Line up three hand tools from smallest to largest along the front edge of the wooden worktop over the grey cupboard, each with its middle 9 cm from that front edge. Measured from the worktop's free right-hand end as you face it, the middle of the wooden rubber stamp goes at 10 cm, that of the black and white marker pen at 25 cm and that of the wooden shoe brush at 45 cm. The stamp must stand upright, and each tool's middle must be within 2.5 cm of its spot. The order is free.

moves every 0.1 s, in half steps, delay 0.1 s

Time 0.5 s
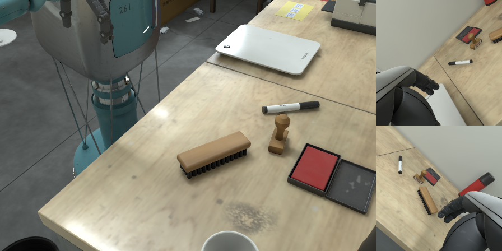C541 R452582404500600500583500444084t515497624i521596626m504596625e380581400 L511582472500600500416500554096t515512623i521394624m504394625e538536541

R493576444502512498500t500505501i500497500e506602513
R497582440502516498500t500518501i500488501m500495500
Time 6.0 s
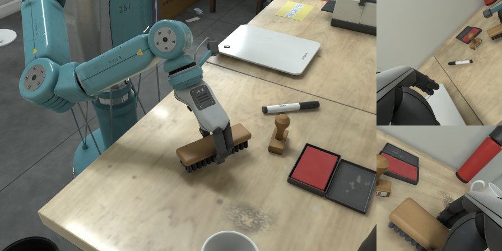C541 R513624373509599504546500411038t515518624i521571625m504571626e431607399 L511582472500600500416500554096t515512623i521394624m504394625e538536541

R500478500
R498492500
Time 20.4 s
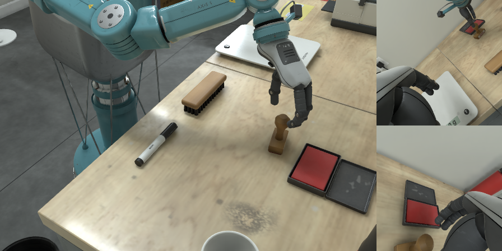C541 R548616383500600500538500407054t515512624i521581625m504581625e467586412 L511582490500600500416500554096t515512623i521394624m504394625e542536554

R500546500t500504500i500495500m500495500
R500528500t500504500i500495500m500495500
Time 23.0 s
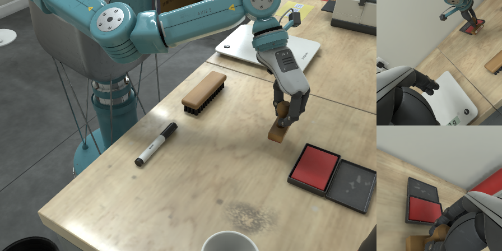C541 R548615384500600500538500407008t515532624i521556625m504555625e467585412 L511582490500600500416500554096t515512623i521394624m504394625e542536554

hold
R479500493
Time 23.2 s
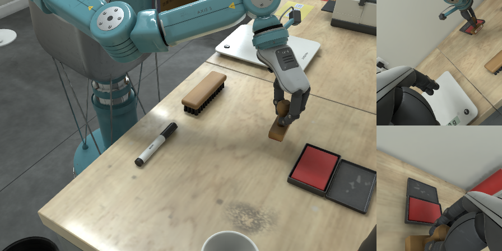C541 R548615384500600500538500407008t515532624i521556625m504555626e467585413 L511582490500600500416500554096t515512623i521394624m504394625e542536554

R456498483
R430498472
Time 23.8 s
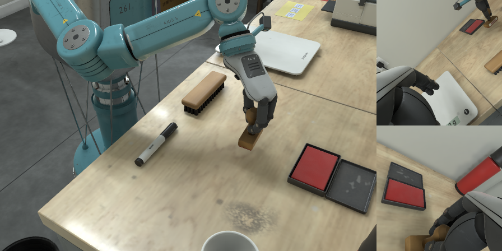C541 R527615375500600499536499407008t515532624i521556625m504555626e445590398 L511582490500600500416500554096t515512623i521394624m504394625e543536554

R399498462t501513496i499491497
R399498462500504502500
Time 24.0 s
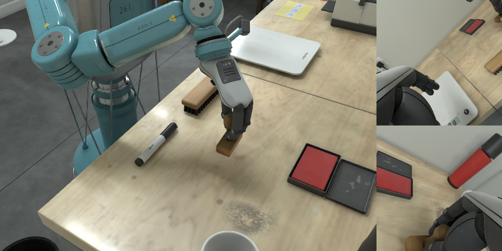C541 R516615371501600500535500406007t515532624i522555625m504555625e434591395 L511582490500600500416500554096t515512623i521394624m504394625e543536554

R397498462500504502500t500510498i499493498
R397498462t500508498i499494498
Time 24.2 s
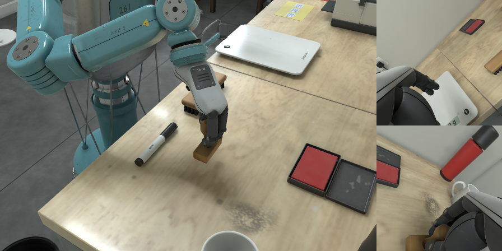C541 R505615367500600500534500406007t515532624i521555625m504555625e424591393 L511582490500600500416500554096t515512623i521394624m504394625e543536554

R398498460500504500500m500496498
R399498462t500510497i499493497
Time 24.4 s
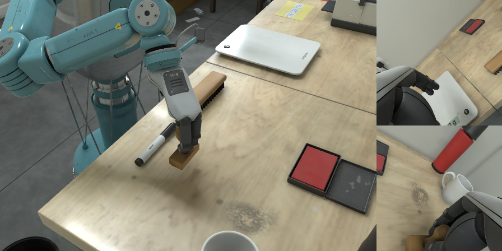C541 R496614364500600500534500406008t515532624i521555626m504555625e418590392 L511582490500600500416500554096t515512623i521394624m504394625e543536554

R399500462500504502500t501511497m501495498
R403504464t500509498i500494498m501496499
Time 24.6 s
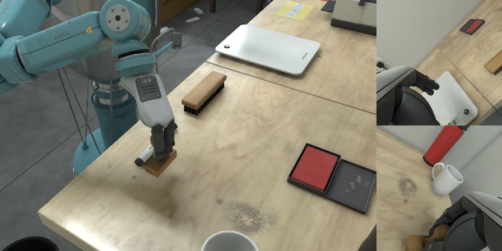C541 R483614359500600499532499405008t515532624i521555625m504555625e402587393 L511582490500600500416500554096t515512623i521394624m504394625e543536554

R411512467502502500500m501496498
R433528476502502500500
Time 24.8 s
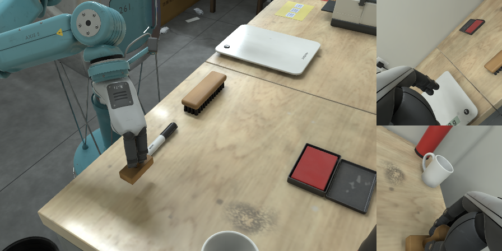C541 R473615355500600500531500405008t515532624i521555625m504555626e393584395 L511582490500600500416500554096t515512623i521394624m504394625e543536554

R458542483
R481544492 L502500500
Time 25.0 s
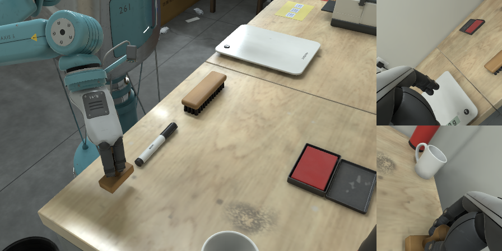C541 R466619353500600500530500405008t515532625i522555625m504555625e388582397 L511582490500600500416500554096t515512623i521394624m504394625e543536554

R494534497
R500518500
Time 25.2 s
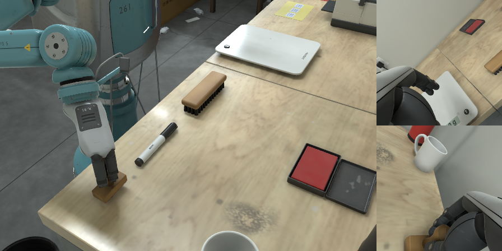C541 R465623352500600500530500405008t515532625i522555625m504555625e387582397 L511582490500600500416500554096t515512623i521394624m504394625e543536554

R500506500
hold
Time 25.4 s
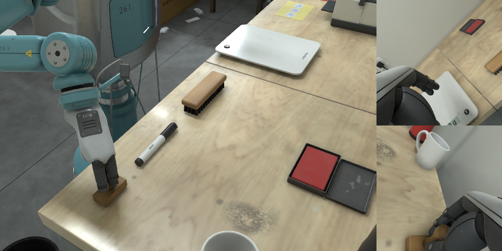C541 R465624352500600500530500405008t515532625i522555625m504555625e387582397 L511582490500600500416500554096t515512623i521394624m504394625e543536554

hold
R500502500t501507498i499496498m500497499
R500504500t500502500i500499500m500499500
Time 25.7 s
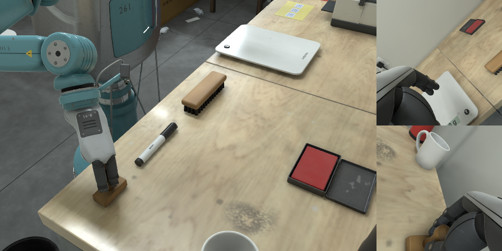C541 R465624352500600500530500405008t515532625i522555625m504555625e387582397 L511582490500600500416500554096t515512623i521394624m504394625e543536554

Rt500499500i500501500m500501500
Rt500499500i500501500m500501500
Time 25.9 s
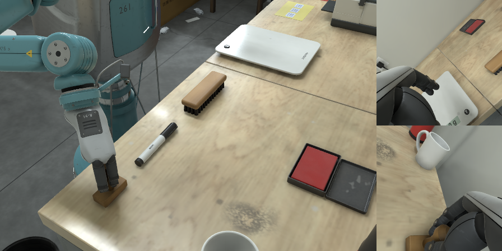C541 R465625352500600500530500405009t515531625i521556626m504555626e387582397 L511582490500600500416500554096t515512623i521394624m504394625e543536554

Rt500498500i500502500m500502500
Rt500498500i500503500m500503500
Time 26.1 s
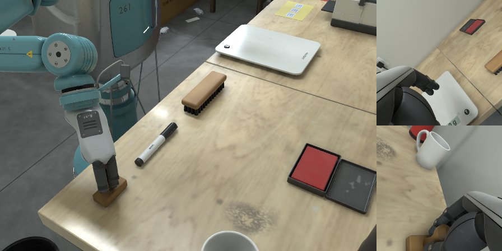C541 R465625352500600500530500405011t515530625i521556625m504556626e387582397 L511582490500600500416500554096t515512623i521394624m504394625e543536554

Rt500495500i500507500m500507500
Rt500491500i500513500m500513500
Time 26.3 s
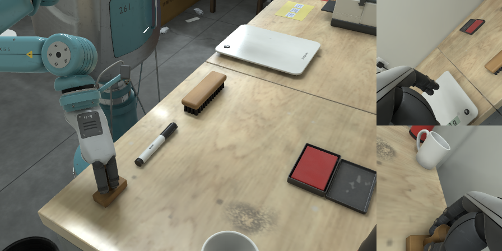C541 R465625352500600500530500405015t515528625i522558626m504558626e387582397 L511582490500600500416500554096t515512623i521394624m504394625e543536554

Rt500487500i500517500m500517500
Rt500484500i500518500m500518500
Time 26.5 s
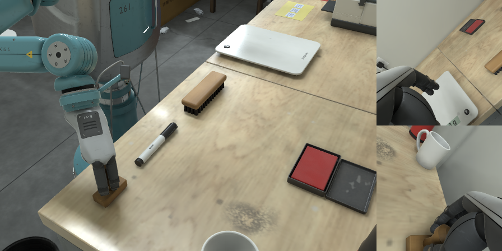C541 R465625352500600500530500405028t515523625i522566626m504566626e387582397 L511582490500600500416500554096t515512623i521394624m504394625e543536554

R500496500t500484500i500517500m500517500
R500492500t500490500
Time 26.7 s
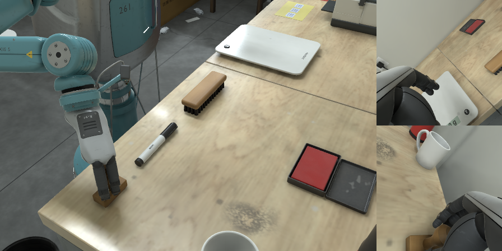C541 R465625352500600500530500405049t515513625i522578626m504578626e387582397 L511582490500600500416500554096t515512623i521394624m504394625e543536554

R500478500t500496500
R500460500
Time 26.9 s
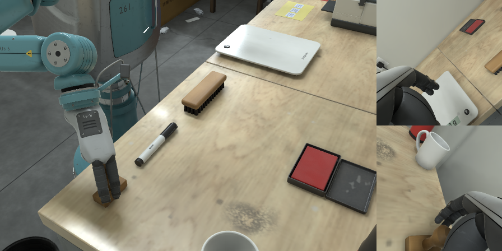C541 R464624352500600500530500405063t515507625i522585626m504585626e387581397 L511582490500600500416500554096t515512623i521394624m504394625e543536554

R498440502
R493428505
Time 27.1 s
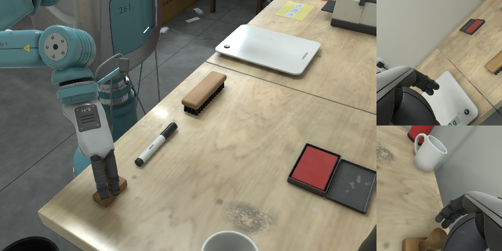C541 R464619352500600500530500405064t515507625i522586626m504586626e387581397 L511582490500600500416500554096t515512623i521394624m504394625e543536554

R479428513
R468434520
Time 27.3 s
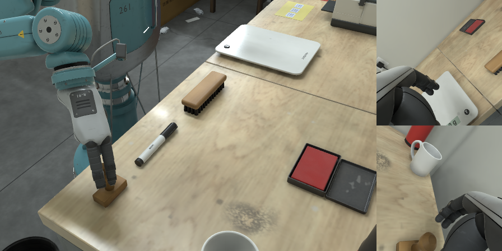C541 R463611353500600500530500405064t515507625i522586626m504586626e387579397 L511582490500600500416500554096t515512623i521394624m504394625e543536554

R464450523
R468470522
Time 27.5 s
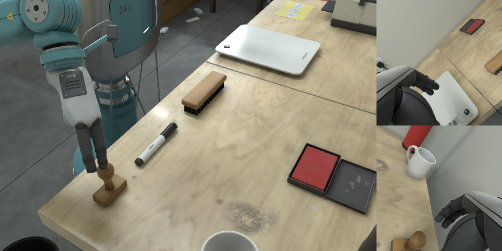C541 R460604355500600500530500405064t515507625i522586626m504586626e383577398 L511582490500600500416500554096t515512623i521394624m504394625e543536554

R481486512
hold
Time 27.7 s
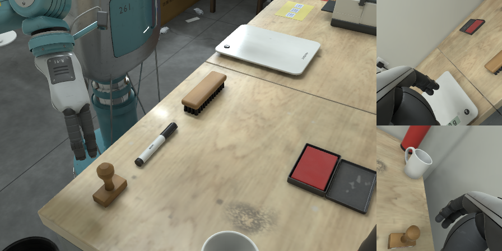C541 R456601357500600500530500405064t515507625i522586626m504586626e381575400 L511582490500600500416500554096t515512623i521394624m504394625e543536554

R500500500
hold
